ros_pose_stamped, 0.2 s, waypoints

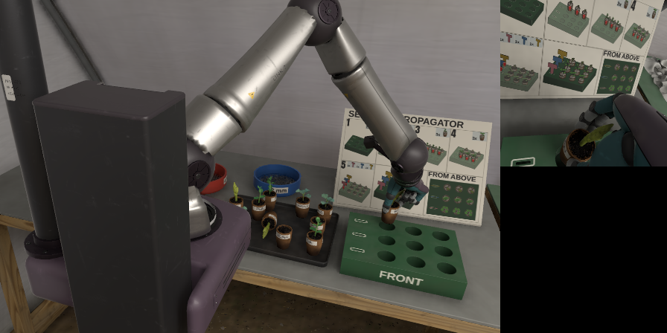R 505 -372 115, 12 21 -97, 87 -50 0, 33, tips 15 23 124, 24 71 125, 6 72 125, -10 43 56, -22 42 51. Base. Camera -483 -274 662, 86 25 -44, 29 -96 3
pose: {position: {x: 0.5046, y: -0.3718, z: 0.1146}, orientation: {x: -0.860, y: -0.496, z: -0.106, w: 0.061}}
gripper: {position: 0.0332}
thumb: {thumb_x: 0.0150, thumb_y: 0.0229, thumb_z: 0.1245}
index: {index_x: 0.0242, index_y: 0.0707, index_z: 0.1249}
middle: {middle_x: 0.0062, middle_y: 0.0715, middle_z: 0.1252}
ring: {ring_x: -0.0100, ring_y: 0.0431, ring_z: 0.0559}
little: {little_x: -0.0217, little_y: 0.0417, little_z: 0.0507}
base: {forward: 0.0000, left: 0.0000, turn_left: 0.000}

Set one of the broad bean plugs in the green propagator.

pose: {position: {x: 0.5049, y: -0.3717, z: 0.0907}, orientation: {x: -0.860, y: -0.496, z: -0.106, w: 0.061}}
gripper: {position: 0.0184}
thumb: {thumb_x: 0.0162, thumb_y: 0.0377, thumb_z: 0.1214}
index: {index_x: 0.0232, index_y: 0.0636, index_z: 0.1234}
middle: {middle_x: 0.0057, middle_y: 0.0647, middle_z: 0.1232}
ring: {ring_x: -0.0101, ring_y: 0.0434, ring_z: 0.0557}
little: {little_x: -0.0210, little_y: 0.0408, little_z: 0.0514}
base: {forward: -0.0001, left: 0.0000, turn_left: 0.000}
